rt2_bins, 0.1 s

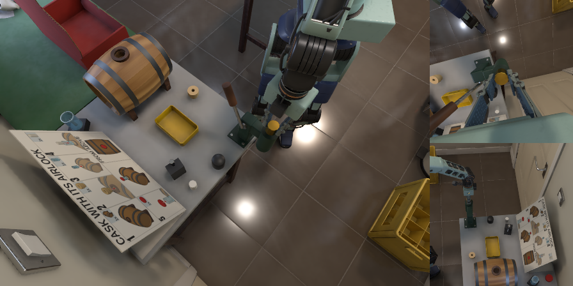R 442 -159 994, 0 0 -100, 53 85 0, 32. Camera 765 -282 1610, -37 -5 -93, -14 99 0

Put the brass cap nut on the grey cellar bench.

0 128 128 128 129 129 169 214
